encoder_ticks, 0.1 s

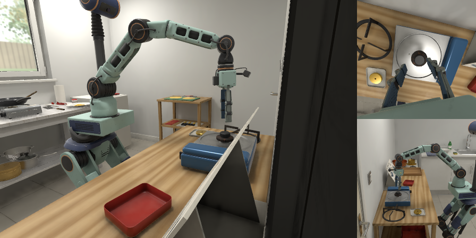R joints 8 43 18 66 -14 70 170, 655 19 172, 5 -2 -100, 35 -94 4, 66. Torso joints 329. Base. Camera 753 -789 354, -35 91 -24, 93 36 -2
2134,2539,2251,2797,1883,2845,3978,66,329,0,0,2048

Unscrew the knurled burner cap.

2049,2537,2080,2775,2014,2860,4015,66,327,0,0,2048
